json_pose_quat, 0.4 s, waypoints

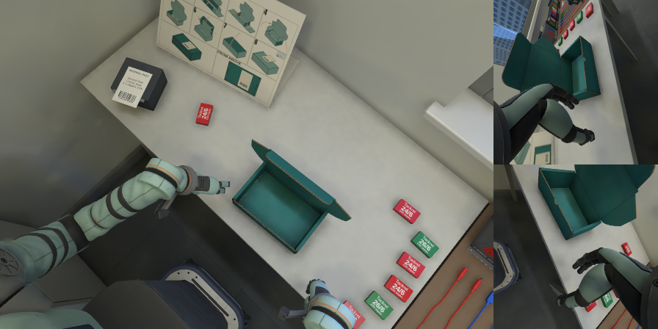R 377 -198 128, -40 -15 -91, 85 32 -42, 54, tips 12 6 105, 18 73 106, 3 73 105. L 420 170 122, 12 25 -96, -65 75 12, 53, tips 12 -7 105, 18 -73 105, 3 -73 105. Base. Camera 320 -52 1058, 22 19 -96, 68 -73 1
{"right": {"position": [0.377, -0.198, 0.128], "rotation": [0.122, -0.556, -0.802, 0.180], "gripper": 0.054, "thumb": [0.012, 0.006, 0.105], "index": [0.018, 0.073, 0.106], "middle": [0.003, 0.073, 0.105]}, "left": {"position": [0.420, 0.170, 0.122], "rotation": [0.099, -0.337, 0.931, 0.098], "gripper": 0.053, "thumb": [0.012, -0.007, 0.105], "index": [0.018, -0.073, 0.105], "middle": [0.003, -0.073, 0.105]}, "base": [0.000, 0.000, 0.000]}

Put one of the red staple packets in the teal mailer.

{"right": {"thumb": [0.013, 0.006, 0.105]}, "left": {"position": [0.386, 0.194, 0.122], "rotation": [-0.057, -0.505, 0.847, 0.154], "gripper": 0.054, "thumb": [0.012, -0.006, 0.105]}}
